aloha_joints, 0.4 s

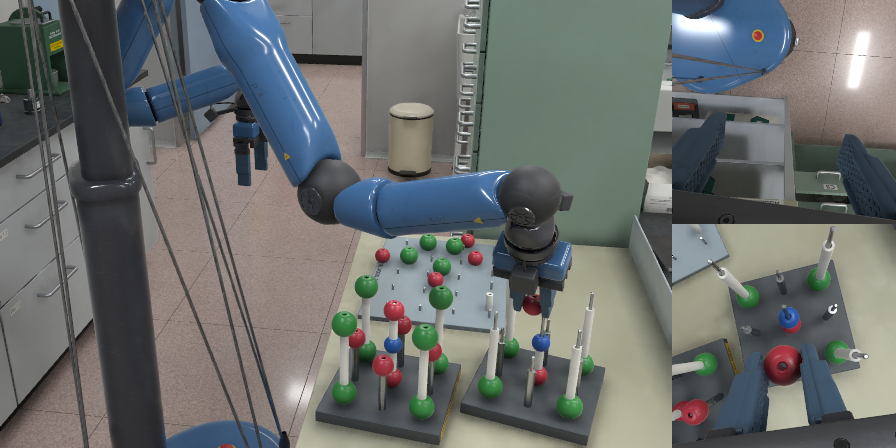R joints 54 28 81 28 -112 90, 448 -564 195, 30 32 -90, 71 -70 -1, 30. L joints 0 -39 144 0 -105 -33, 196 215 148, 0 0 -100, 54 84 0, 94. Torso joints 785. Base. Camera -114 -1432 761, 27 87 -41, 96 -29 0
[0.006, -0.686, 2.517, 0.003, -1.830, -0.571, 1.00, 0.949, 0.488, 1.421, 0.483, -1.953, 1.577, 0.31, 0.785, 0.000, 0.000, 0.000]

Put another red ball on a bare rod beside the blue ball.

[0.004, -0.686, 2.517, 0.002, -1.830, -0.569, 1.00, 0.960, 0.522, 1.374, 0.478, -1.943, 1.557, 0.25, 0.785, 0.000, 0.000, 0.000]
